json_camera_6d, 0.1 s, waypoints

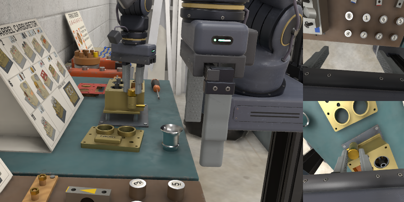R -51 -34 907, -4 96 29, -91 -16 38, 25. L 55 32 377, -4 95 30, -3 -30 95, 110. Base. Camera 1128, 5 -95 -30
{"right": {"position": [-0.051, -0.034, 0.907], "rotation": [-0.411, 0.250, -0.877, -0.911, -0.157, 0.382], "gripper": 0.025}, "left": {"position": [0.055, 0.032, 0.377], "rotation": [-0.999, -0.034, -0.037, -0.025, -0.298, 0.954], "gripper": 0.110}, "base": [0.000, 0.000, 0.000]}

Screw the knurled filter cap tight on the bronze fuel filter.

{"right": {"position": [-0.051, -0.036, 0.908], "rotation": [-0.769, 0.154, -0.621, -0.638, -0.252, 0.728], "gripper": 0.017}, "left": {"position": [0.056, 0.032, 0.377], "rotation": [-0.999, -0.036, -0.038, -0.025, -0.297, 0.955], "gripper": 0.110}, "base": [0.000, 0.000, 0.000]}
